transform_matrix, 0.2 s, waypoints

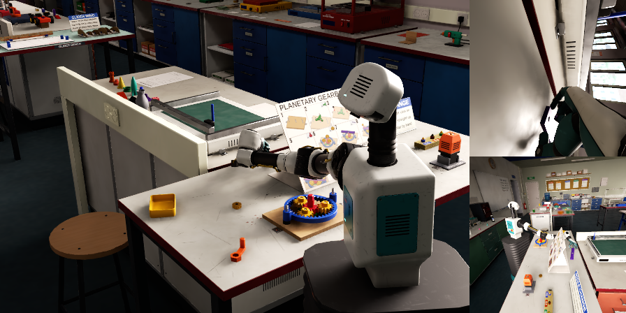R 180 -882 2, -67 -22 -71, 32 -95 0, 29, tips 16 17 107, 16 77 108, 7 44 74, -10 40 66, -21 39 60. Base. Camera 398 1182 885, -4 -92 -38, -100 5 -3
matrix: 0.669 0.320 -0.671 0.180 0.228 -0.947 -0.224 -0.882 -0.707 -0.003 -0.707 0.002; gripper: 0.029; thumb: 0.016 0.017 0.107; index: 0.016 0.077 0.108; middle: 0.007 0.044 0.074; ring: -0.010 0.040 0.066; little: -0.021 0.039 0.060
base: 0.000 0.000 0.000

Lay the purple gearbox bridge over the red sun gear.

matrix: 0.669 0.320 -0.671 0.180 0.228 -0.948 -0.224 -0.882 -0.707 -0.003 -0.707 0.002; gripper: 0.024; thumb: 0.016 0.022 0.107; index: 0.016 0.072 0.108; middle: 0.007 0.044 0.075; ring: -0.010 0.040 0.067
